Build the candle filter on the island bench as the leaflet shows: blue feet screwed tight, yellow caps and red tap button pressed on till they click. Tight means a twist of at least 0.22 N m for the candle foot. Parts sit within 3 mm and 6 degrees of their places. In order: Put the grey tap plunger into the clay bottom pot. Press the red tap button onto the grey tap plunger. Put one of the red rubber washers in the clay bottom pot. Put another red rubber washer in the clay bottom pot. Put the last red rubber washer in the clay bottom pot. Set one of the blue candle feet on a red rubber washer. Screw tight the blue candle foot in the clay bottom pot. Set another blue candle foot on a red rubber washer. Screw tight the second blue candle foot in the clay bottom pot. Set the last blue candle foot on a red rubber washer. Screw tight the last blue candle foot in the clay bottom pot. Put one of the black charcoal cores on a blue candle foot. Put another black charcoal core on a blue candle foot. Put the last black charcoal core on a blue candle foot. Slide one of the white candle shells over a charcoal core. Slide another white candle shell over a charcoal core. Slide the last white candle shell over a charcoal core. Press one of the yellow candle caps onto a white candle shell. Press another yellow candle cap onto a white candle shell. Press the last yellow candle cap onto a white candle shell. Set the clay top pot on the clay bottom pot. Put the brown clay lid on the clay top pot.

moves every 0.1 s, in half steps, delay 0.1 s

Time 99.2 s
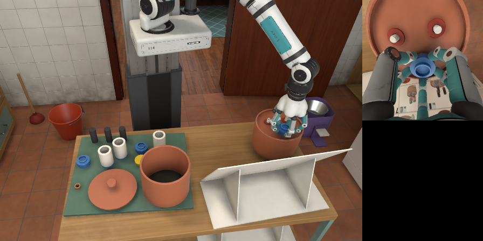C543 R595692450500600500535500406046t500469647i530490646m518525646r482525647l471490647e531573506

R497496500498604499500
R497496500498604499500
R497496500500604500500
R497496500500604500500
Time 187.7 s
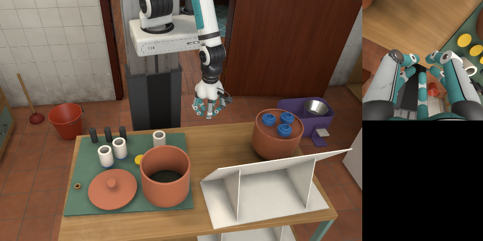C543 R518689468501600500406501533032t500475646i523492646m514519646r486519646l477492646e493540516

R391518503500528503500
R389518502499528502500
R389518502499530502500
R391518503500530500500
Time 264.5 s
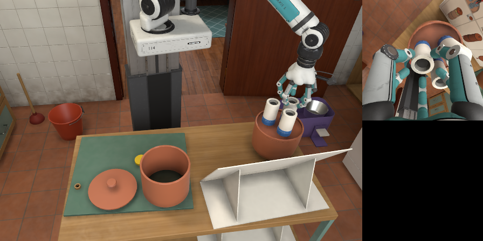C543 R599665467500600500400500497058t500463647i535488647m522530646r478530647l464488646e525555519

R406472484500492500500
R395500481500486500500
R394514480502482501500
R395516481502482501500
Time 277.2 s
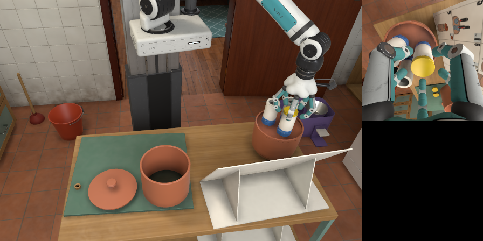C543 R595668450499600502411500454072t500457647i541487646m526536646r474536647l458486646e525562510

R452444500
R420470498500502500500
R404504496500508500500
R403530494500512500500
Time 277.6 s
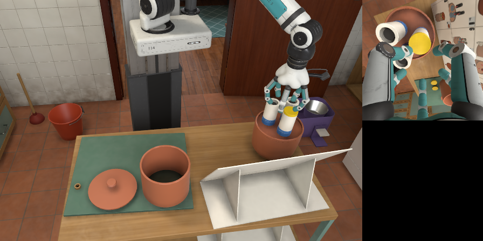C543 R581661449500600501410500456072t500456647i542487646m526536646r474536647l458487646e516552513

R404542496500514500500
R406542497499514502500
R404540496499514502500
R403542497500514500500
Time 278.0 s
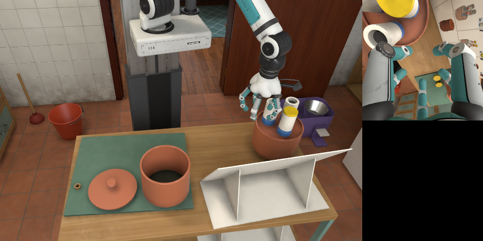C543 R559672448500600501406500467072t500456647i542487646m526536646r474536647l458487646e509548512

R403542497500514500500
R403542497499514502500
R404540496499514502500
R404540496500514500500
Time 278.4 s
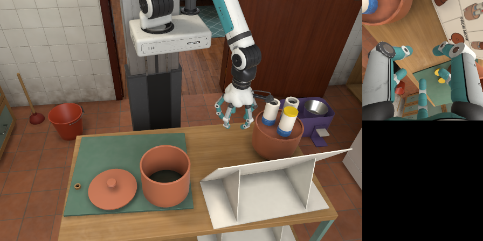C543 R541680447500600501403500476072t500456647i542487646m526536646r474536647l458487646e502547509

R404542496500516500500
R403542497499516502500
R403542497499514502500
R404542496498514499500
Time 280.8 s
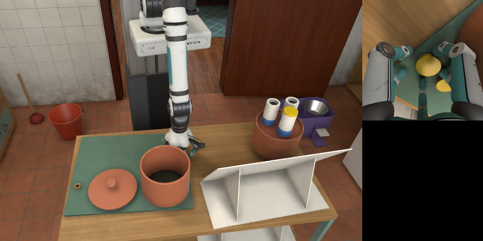C543 R496725445500600500400500499072t500456647i542487646m526536646r474536647l458487646e488568483

hold
Rt500504500i497501500m498497500r502497500l503501500
Rt500505500i496501500m497496500r503496500l504501500
Rt500505500r503496500l504501500
Rt500505500i496501500m497496500r503496500l504501500
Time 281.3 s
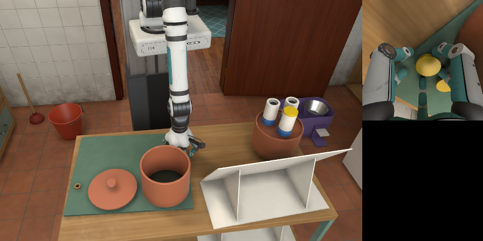C543 R496725445500600500400500499064t500461647i539487646m523533646r476533647l461488646e488568483

Ri496501500m498496500r503496500l504501500
Ri496501500m498497500l504501500
Rt500503499m498497499r502497499
Rt500508498i491503498m494492497r506492497l509503498
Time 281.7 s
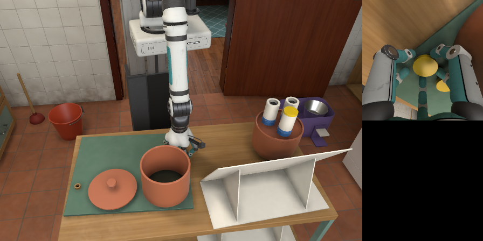C543 R496725445500600500400500499054t500465646i534488646m521529646r480528646l466489646e488568483

Rt500499500i499501500m500499500r500500501l501500500
Rt500498501m501501501r499502501
Rt500496501m503503502r497504501l497499501
Rm501502501r499502500
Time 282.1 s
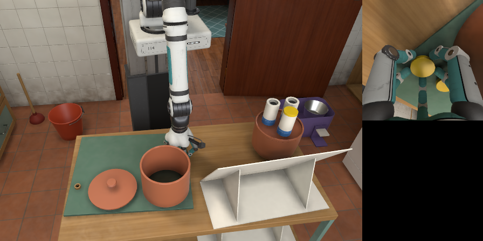C543 R496725445500600500400500499054t500465647i533489646m521528647r479529647l467489646e488568483

hold
Rt500504500i498501500m498497500r502497500l502501500
Rt500505500i496501500m497496500r503496500l504501500
Rt500505500m497496500
Rt500505500i496501500m497495500r503496500l504501500
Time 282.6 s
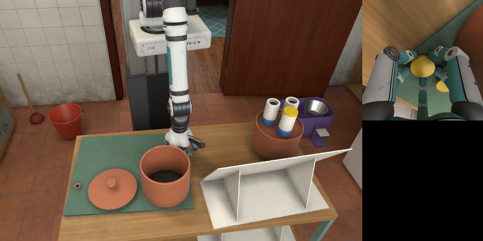C543 R496725445500600500400500499047t500469647i531490646m519526647r482526647l470490646e488568483

Rt500501500i499500501m500499500r500499500l504501501
Rt500502499i499500500m499498499r501499499l501500500
Rt500507497i492503497m494492496r505492497l507503497
Rt500513495i484505493m489485492r510486493l514505493
Rt500516493i480506490m487482489r512483490l519506490
Ri481506491m488482490r512484491l518506491
hold
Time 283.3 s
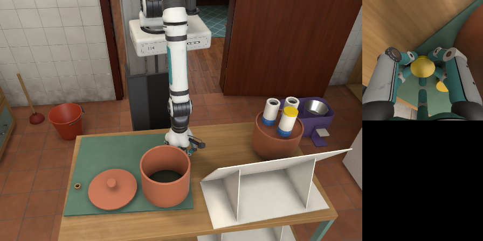C543 R496725445500600500400500499043t500470647i529490646m517524646r483524646l472491646e488568483

Rm488483491l517506492
R497492500
R497480500
R499464502
R499450502
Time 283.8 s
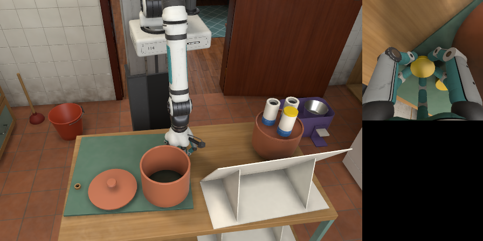C543 R496722444500600500400500499043t500470646i529490646m517525646r483524646l472491646e488565485

R499440502
R499434502
R499434502
R499440502
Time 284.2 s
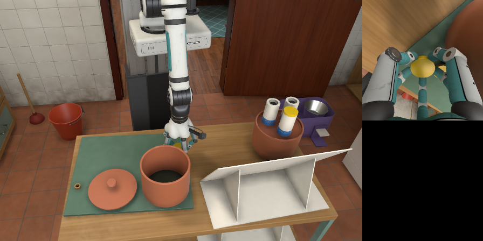C543 R496709444500600500400500499043t500470646i529490646m517525646r483524646l472491646e486556493

R497456500
R497478500
hold
hold
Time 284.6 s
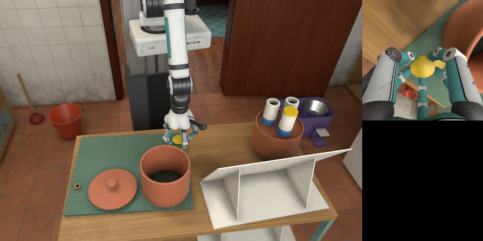C543 R496702445500600500400500499043t500470646i529490646m517525646r483524646l472491646e485552496

R527486508501492498500
R554470515501482498500
R576460519500476500500i482507491m489482491r512485492
R584456523500472500500
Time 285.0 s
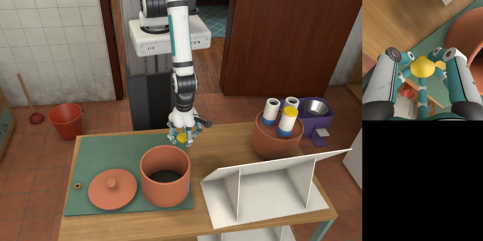C543 R504698446500600500400500491043t500470646i529490646m517525646r483524646l472491646e490549500

R588454524500472500500
R587454523501472498500
R587454523501472498500
R588452521500472497500
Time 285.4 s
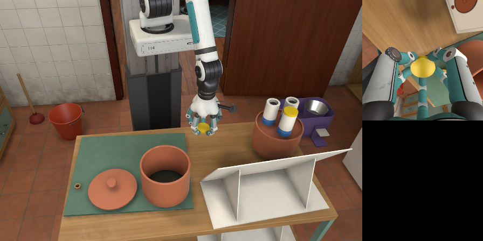C543 R523689451500600500405500470043t500471646i529491646m518525646r483524646l472491646e497545508

R587452523500472497500
R587454523501472498500
R587454523501472498500
R587454523501472498500
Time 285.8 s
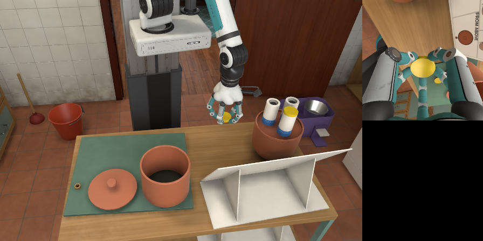C543 R543679456500600500413500451043t500471646i529491646m518525646r483524646l472491646e502544515

R587454523501472498500
R587454523501472498500
R585454521500472497500
R585454521498472499500
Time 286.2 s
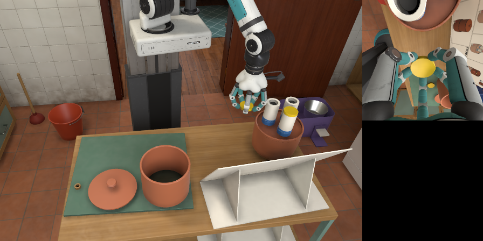C543 R562669460501600501425501433044t500471646i529491646m518525647r483524646l472491646e508544519

R587458523500476500500
R584468523501480498500
R560504517t500514494i482508491l517504492
R533532510
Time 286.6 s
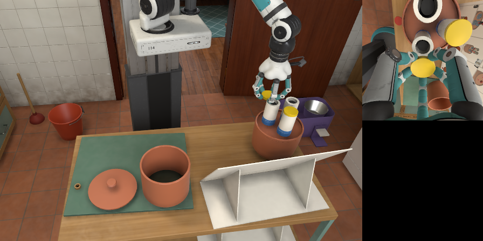C543 R582663465501600501438501422044t500471646i529491646m518525647r483524646l472491646e515547520

R510530503
R499510502
hold
hold
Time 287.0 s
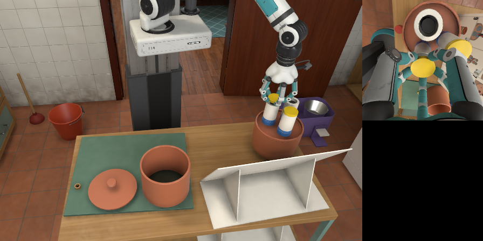C543 R584668465501600501438501422044t500471646i529491646m518525647r483524646l472491646e517549519

R499506502
R500516503499500502500
R498522503
R498520503
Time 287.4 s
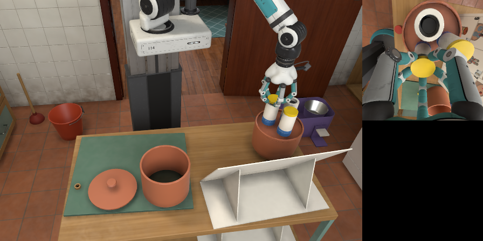C543 R584671465500600500438500422043t500471646i529491646m518525646r483524646l472491646e518550519

R496510502
R496508502
hold
Ri482508491m490481491r513486491l517505492
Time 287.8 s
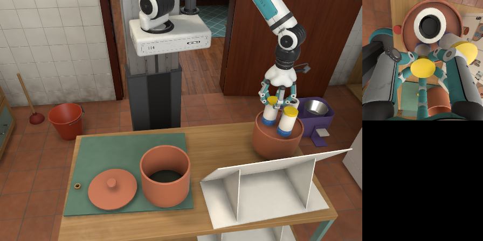C543 R584671465501600500438500422045t500470646i529490646m518525647r482525646l471490646e519550518

Rt500511496i486506494m493486494r510489494l513504495
R496506502t500504498i495502498m497495498r503496498l504501498
R496504502t500499500i500500501m500501500r499500500l499500500
R496502502i501500500
R496500502t500499500r500501500
R496498502i501500499m501500500r500501500l499500500
Rt500497500i502499500m502502500r499502500l498499500
R496496502t500493500i507498500m505506500r496506500l493498500
Rt500489499i510497500m506508499r494508500l490497500
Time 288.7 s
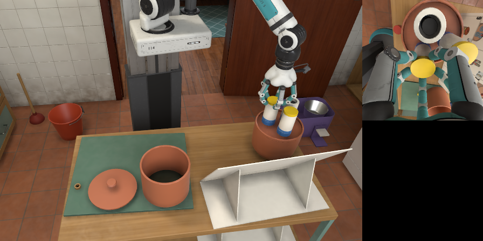C543 R584671465500600500438500422053t500465647i533489646m520528647r480528646l468489646e518550518

R498492503t500489500i512496500m507509500r493509500l488496501
R496486502t500492500r495507500l491497501
R487460500i504499500
R472440496
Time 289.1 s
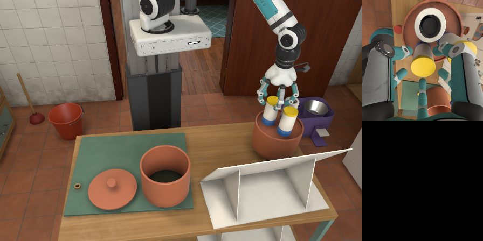C543 R584669465500600500438500422073t500455646i544486646m526536647r474536646l457486647e517548520

R439456490498502499500t500499500m501501500r499501500
R408490484500504500500
R395516481500508500500
R395528481500510500500
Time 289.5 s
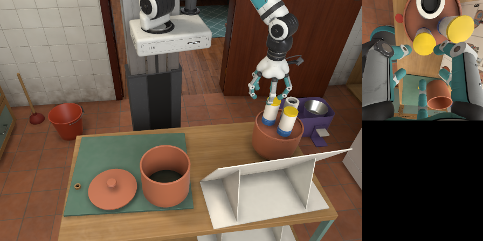C543 R567664462501600500435501424076t500453646i544486646m527538647r473537646l456486647e507542521

R395532481500510500500
R395532481499512502500
R392532481499512502500
R394532483500512500500
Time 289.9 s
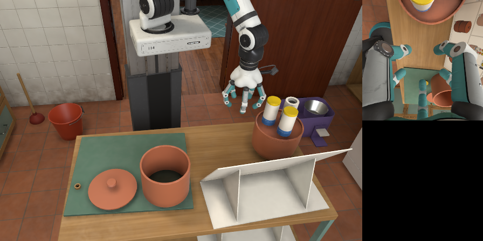C543 R547670458501600500430501429077t500453646i544486646m527538647r473537646l456486647e499540519

R395532481502512501500
R395534481500512503500
R395534481499510502500
R392532481499510502500
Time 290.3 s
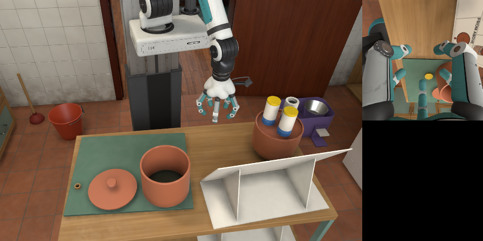C543 R522679453501600500423501436077t500453646i544486646m527538647r473537646l456486647e492540515

R392532481499512502500
R395532481499512502500
R395532481499512502500
R395532481499512502500
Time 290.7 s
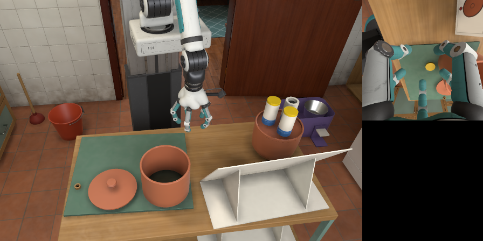C543 R500686449500600500418500443077t500453646i544486646m527538647r473537646l456486647e484542509

R395532481500512500500
R400534482500510500500
R422544486499506502500
R451548492
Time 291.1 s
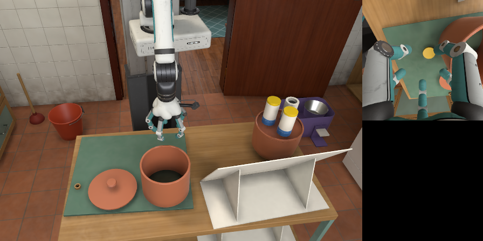C543 R481693445501600500414501449077t500453646i544486646m527538647r473537646l456486647e476547501

R477532497
hold
hold
hold
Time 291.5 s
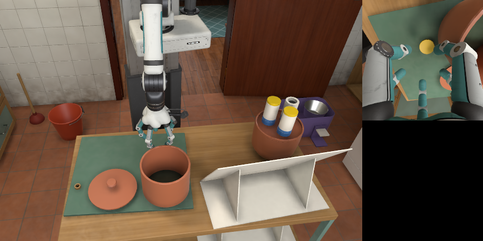C543 R476698444500600500414500449077t500453646i544486646m527538647r473537646l456486647e474549498

hold
R499500502
hold
R500500503
hold
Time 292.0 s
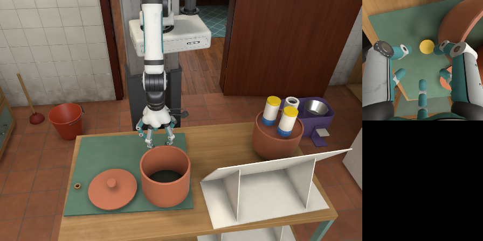C543 R477699444500600500414500449077t500453646i544486646m527538647r473537646l456486647e474549498

hold
hold
R499526502
R497556500
